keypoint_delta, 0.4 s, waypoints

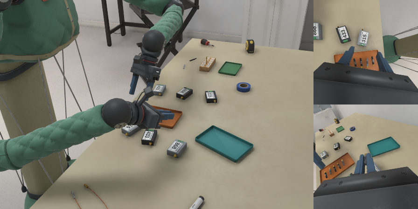R 11 614 921, 73 42 54, 59 2 -81, 8. L -99 639 1109, -32 88 -34, -74 0 68, 66. Camera 767, -3 53 85, 100 5 0

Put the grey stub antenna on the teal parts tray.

R597505520509524467496523476 L502492505500499500500499500
